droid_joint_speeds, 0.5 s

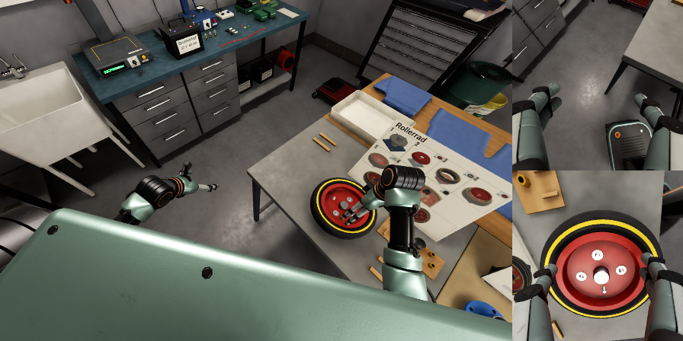R joints 4 13 105 14 -109 -132, 433 -300 130, 0 0 -100, -72 70 0, 122, tips 0 -69 147, 12 70 148, -12 70 147. L joints -31 35 127 21 -53 103, 402 300 151, 60 -11 -79, -18 -98 0, 107, tips 0 63 145, 12 -61 147, -12 -62 147. Torso joints 931. Base. Camera 118 16 797, 50 12 -86, 23 -97 0

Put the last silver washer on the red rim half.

[-0.01, 0.07, 0.04, 0.08, -0.02, 0.04, 0.14, 0.000, 0.022, -0.001, 0.000, -0.021, 0.000, 0.000, -0.022, 0.000, 0.00, 0.00, 0.00, 0.00, 0.00, 0.00, 0.15, 0.000, 0.000, 0.000, 0.000, 0.000, 0.000, 0.000, 0.000, 0.000, 0.000, 0.000, 0.000, 0.000]
